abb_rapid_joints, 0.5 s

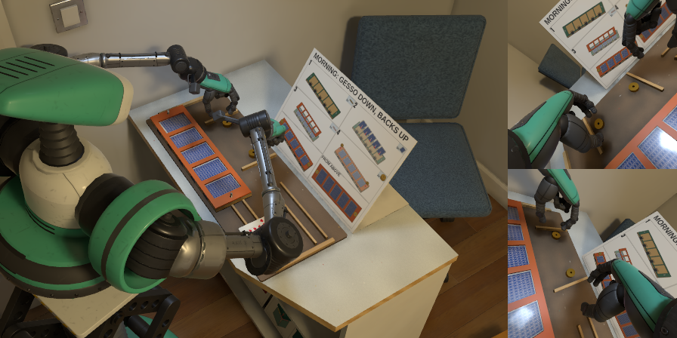R joints 54 21 -60 86 33 -67 33, 568 -10 883, -1 0 -100, 93 36 -1, 40, tips 15 19 125, 23 74 126, 6 74 125, -10 40 66, -21 39 59. L joints 72 44 -81 74 78 -42 -1, 615 189 871, -1 -2 -100, -86 52 0, 38, tips 15 -20 124, 23 -74 125, 6 -73 125, -10 -40 67, -22 -39 60. Torso joints 299. Base. Camera -325 -750 2099, 51 44 -74, 66 -75 1
T_ROB_R: MoveAbsJ [54.4,21.4,-60.0,85.8,32.9,-66.7,33.0], vmax, fine, tool0;
T_ROB_R: g_MoveTo 39.9;
T_ROB_R: Set_thumb [14.9,19.1,124.6];
T_ROB_R: Set_index [23.4,73.9,125.7];
T_ROB_R: Set_middle [6.3,73.9,125.4];
T_ROB_R: Set_ring [-9.8,40.0,66.4];
T_ROB_R: Set_little [-21.5,38.8,59.5];
T_ROB_L: MoveAbsJ [71.6,43.6,-81.3,74.4,78.4,-41.9,-0.9], vmax, fine, tool0;
T_ROB_L: g_MoveTo 38.5;
T_ROB_L: Set_thumb [14.7,-20.2,124.5];
T_ROB_L: Set_index [23.2,-74.2,125.1];
T_ROB_L: Set_middle [6.5,-73.1,124.9];
T_ROB_L: Set_ring [-9.9,-39.9,66.6];
T_ROB_L: Set_little [-21.5,-39.0,59.8];
Set_torso [298.6];
Set_base [0.0,0.0,0.0];

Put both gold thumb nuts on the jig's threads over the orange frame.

T_ROB_R: MoveAbsJ [57.2,7.2,-62.8,62.9,32.5,-55.9,26.9], vmax, fine, tool0;
T_ROB_R: g_MoveTo 36.2;
T_ROB_R: Set_thumb [15.0,21.3,124.5];
T_ROB_R: Set_index [23.5,72.0,125.6];
T_ROB_R: Set_middle [6.3,72.2,125.2];
T_ROB_R: Set_ring [-9.8,40.5,66.3];
T_ROB_R: Set_little [-20.5,38.8,59.5];
T_ROB_L: MoveAbsJ [69.1,34.8,-78.1,56.8,88.1,-41.1,-22.0], vmax, fine, tool0;
T_ROB_L: g_MoveTo 35.1;
T_ROB_L: Set_thumb [15.3,-21.8,124.0];
T_ROB_L: Set_index [23.3,-72.4,125.1];
T_ROB_L: Set_middle [6.5,-72.4,125.2];
T_ROB_L: Set_ring [-9.9,-39.9,65.6];
T_ROB_L: Set_little [-21.4,-39.0,59.7];
Set_base [0.2,0.0,0.0];
